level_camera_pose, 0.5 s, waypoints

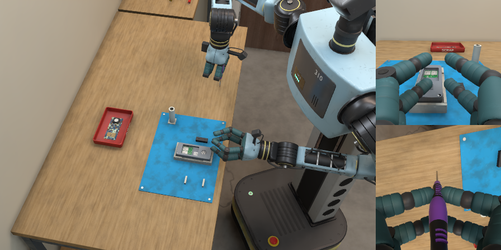R 91 983 979, -4 100 -3, -35 -4 -94, 3, tips 18 -10 107, 19 9 107, -19 5 109, -19 -5 109. L 91 1061 767, -98 -5 19, 19 0 98, 14, tips 19 15 131, 19 -15 131, -19 -15 131, -19 15 131. Base. Camera 1135, 0 79 62, 100 0 0
R523746495496600497465496406003t500500500i500500500m500500500r500500500 L523765442402495519519500598014t500500500i500500500m500500500r500500500 B500500500

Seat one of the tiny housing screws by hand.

R523746495497600497464496407000t500509493i507485486m500483483r500517483 L522767442402495519519500598014t500501500i500499500
